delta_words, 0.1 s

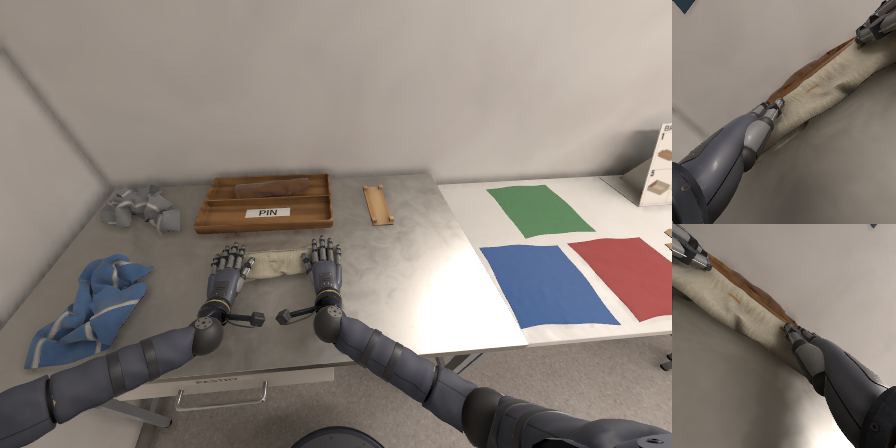R -45 645 418, -6 85 52, -8 -53 85, 30, tips 55 104 73, 27 145 96, 4 153 102, -18 145 97, -40 123 85. L -268 647 396, -4 85 52, 8 52 -85, 28, tips 56 -105 73, 27 -143 97, 5 -153 102, -18 -145 98, -40 -122 86. Base. Head -6 46. Camera 1482, 0 72 70, 100 0 0

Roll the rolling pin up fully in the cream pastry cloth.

R left 1 down 3 away 11 tipaway 0 open 1t501499502i499498501m500500500r500499501l500500500 L left 2 down 3 away 12 tipnear 1 open 2t500502503i500499500m500500500r500500500l500500500 B500500500 E500501
